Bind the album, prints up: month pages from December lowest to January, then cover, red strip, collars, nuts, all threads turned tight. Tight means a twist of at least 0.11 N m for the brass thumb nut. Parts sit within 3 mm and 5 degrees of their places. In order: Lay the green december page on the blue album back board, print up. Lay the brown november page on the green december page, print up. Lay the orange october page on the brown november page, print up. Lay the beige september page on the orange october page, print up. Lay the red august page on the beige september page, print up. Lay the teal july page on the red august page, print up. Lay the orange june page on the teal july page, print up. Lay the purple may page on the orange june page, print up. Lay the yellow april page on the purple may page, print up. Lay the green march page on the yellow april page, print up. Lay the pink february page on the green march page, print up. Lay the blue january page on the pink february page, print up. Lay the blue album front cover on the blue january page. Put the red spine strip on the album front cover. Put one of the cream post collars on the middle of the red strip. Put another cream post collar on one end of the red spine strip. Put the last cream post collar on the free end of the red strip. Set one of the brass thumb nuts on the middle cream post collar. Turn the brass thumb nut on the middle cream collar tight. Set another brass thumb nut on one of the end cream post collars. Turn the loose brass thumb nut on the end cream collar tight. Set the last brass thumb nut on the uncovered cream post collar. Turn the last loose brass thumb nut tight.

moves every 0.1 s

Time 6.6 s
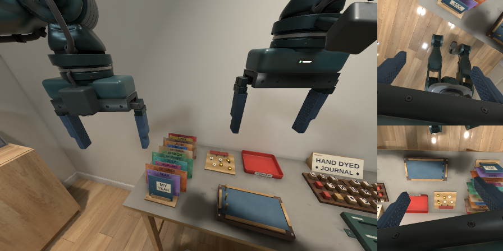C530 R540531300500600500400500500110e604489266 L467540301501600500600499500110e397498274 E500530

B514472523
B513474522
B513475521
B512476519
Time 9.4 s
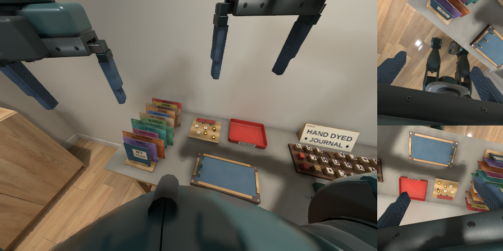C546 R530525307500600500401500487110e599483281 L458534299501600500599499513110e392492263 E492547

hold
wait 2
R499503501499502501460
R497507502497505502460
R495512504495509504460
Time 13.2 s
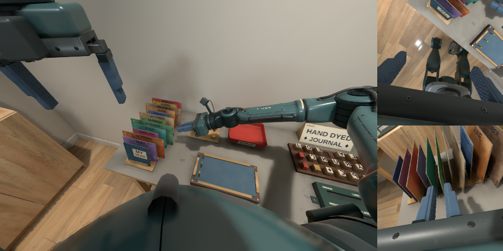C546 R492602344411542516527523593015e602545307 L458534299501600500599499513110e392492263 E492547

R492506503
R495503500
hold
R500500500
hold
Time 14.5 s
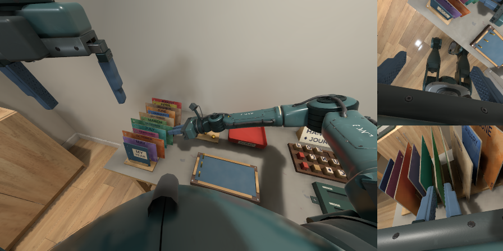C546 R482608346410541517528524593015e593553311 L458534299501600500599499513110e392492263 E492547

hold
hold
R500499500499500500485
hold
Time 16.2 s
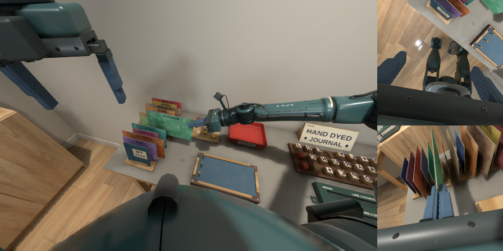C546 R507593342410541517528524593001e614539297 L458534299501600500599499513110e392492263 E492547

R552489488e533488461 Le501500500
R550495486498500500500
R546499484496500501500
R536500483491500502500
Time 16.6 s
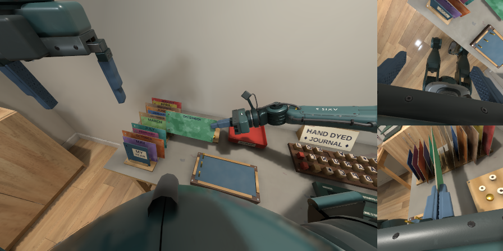C546 R528590336410541516529527592001e627536280 L458534299501600500599499513110e392492263 E492547

R527501483486500503500
R519501484483500504500
R517502483481501504500
R516502482481501504500
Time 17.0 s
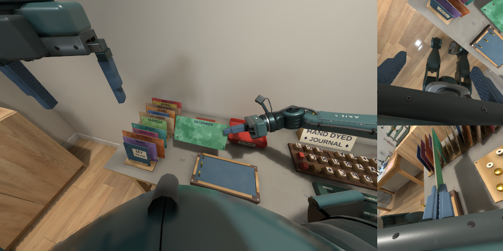C546 R538590328408539507527549583001e631537271 L458534299501600500599499513110e392492263 E492547

R515501482481501505500
R515501483481501505500
R515501483481501504500
R515501483481500504500
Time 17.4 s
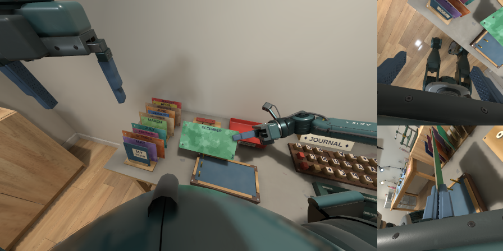C546 R545591321405533498524572565001e633539266 L458534299501600500599499513110e392492263 E492547

R515501483481500505500
R515503484481501505500
R515506483481501504500
R515508483481501504500
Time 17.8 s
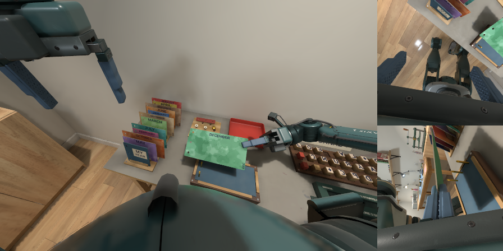C546 R551592313403524491519589541001e634540262 L458534299501600500599499513110e392492263 E492547

R515510484481501504500
R515511484481501505500
R515511484482500505500
R514511485483500504500
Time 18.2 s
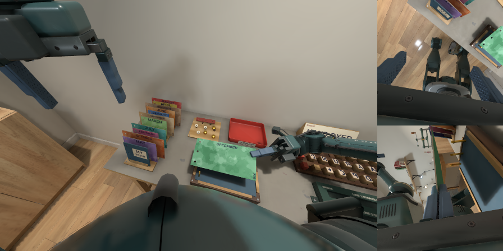C546 R558597306402514487512598514001e634541261 L458534299501600500599499513110e392492263 E492547

R511510488486500503500
R507510491490500502500e498504502
R504510495495500501500e498504502
R502508498e498503503
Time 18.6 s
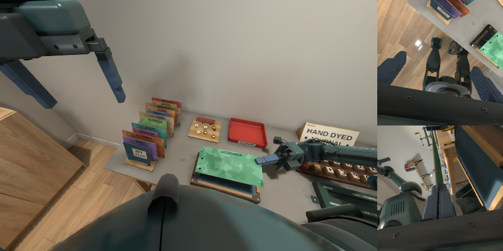C546 R562601302401508485509600498001e633542262 L458533299501600500599499513110e392492263 E492547

R500504500e499502503
R499502500500500500500
hold
R500500500
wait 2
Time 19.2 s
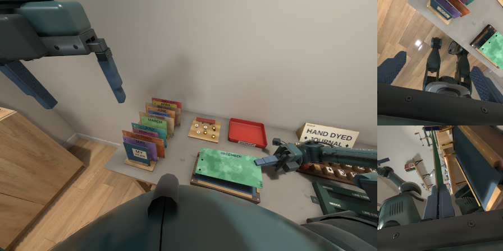C546 R562602302401508485509600498001e633543263 L458534299501600500599499513110e392492263 E492547

R500503500
R500505501
R500508501
R500510500
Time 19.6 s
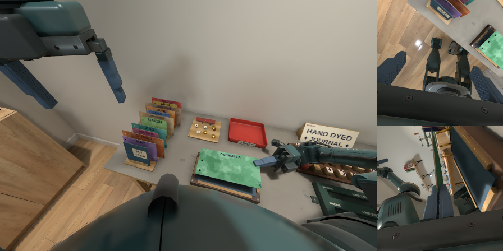C546 R562605302401508485509600498001e633543264 L458534299501600500599499513110e392492263 E492547

R500509500
R500508500
R500507500499500499500
R500506501498500497500
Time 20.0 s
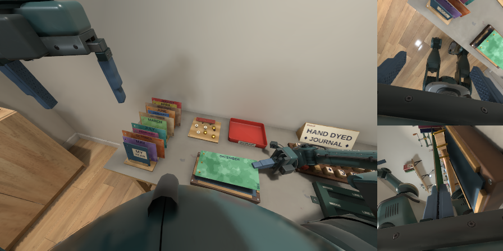C546 R562608302401509485510599497001e632545267 L458534299501600500599499513110e392492263 E492547

R499503501498500493500
R498500501498500491500
R498499501498500492500
R498500501498501495500
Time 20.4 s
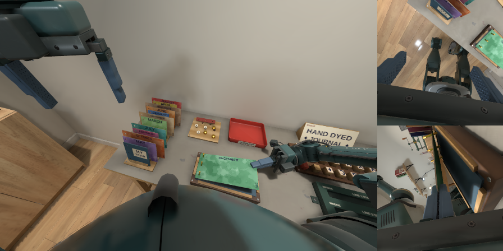C546 R561609303403520485521598494001e633543264 L458534299501600500599499513110e392492263 E492547

R499500500499501497500
hold
hold
hold
R500500500500500500514
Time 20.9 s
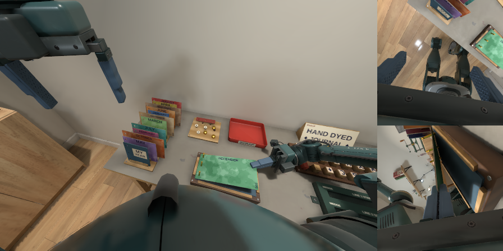C546 R561609303403521485523597493001e633543263 L458534299501600500599499513110e392492263 E492547

hold
hold
hold
R500502500
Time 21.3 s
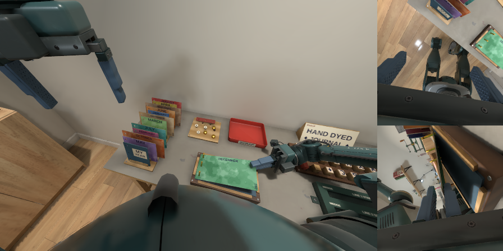C546 R561609303403522485523597493015e633543263 L458534299501600500599499513110e392492263 E492547

R501505500
R504509499
R508512498500499500500
R513512496
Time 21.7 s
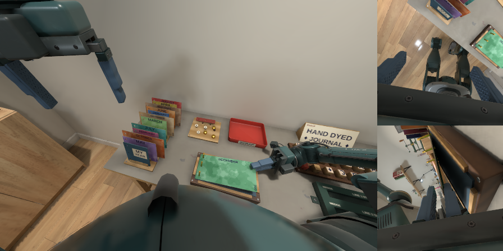C546 R562612302403521485523597493015e632544265 L458534299501600500599499513110e392492263 E492547

R518508495
R520500494
R520491494
R515486496
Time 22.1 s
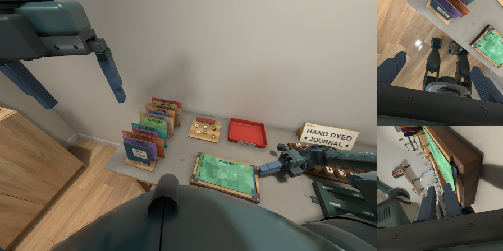C546 R571613300404522485523597493015e633543262 L458534299501600500599499513110e392492263 E492547

R509487498
R504492499
hold
R500499500
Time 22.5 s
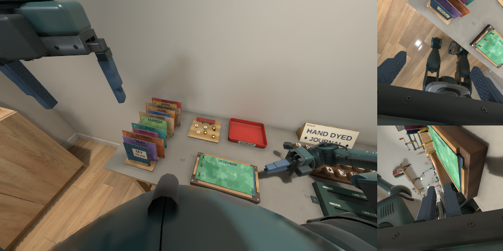C546 R573609299404522485523597493015e634541258 L458534299501600500599499513110e392492263 E492547

hold
hold
R495498500499500496500
R488496500498500491500
R481493499496500487500
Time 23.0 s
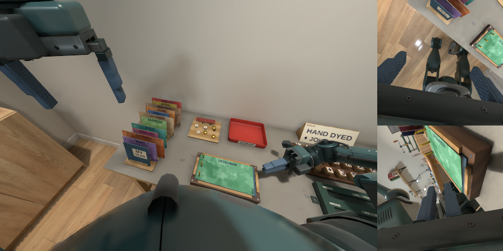C546 R569608299406530484531595491015e635541256 L458534299501600500599499513110e392492263 E492547

R476492499495500483500
R474491500495500482500
R475492500495500482500
R481502500496501486500
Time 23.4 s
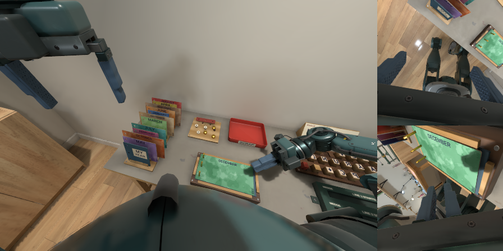C546 R559604299417552481555582484015e635539252 L458534299501600500599499513110e392492263 E492547

R488513500497501491500
R495523499
R499528499
R500523500
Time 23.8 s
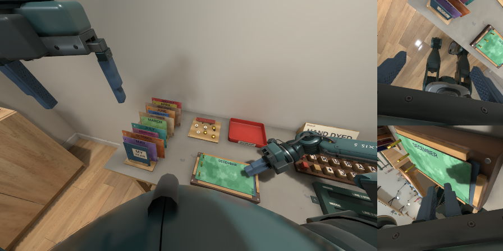C546 R557614299419555480559579482015e634540258 L458534299501600500599499513110e392492263 E492547

R500516500
R500509498
R500505498
R501501496
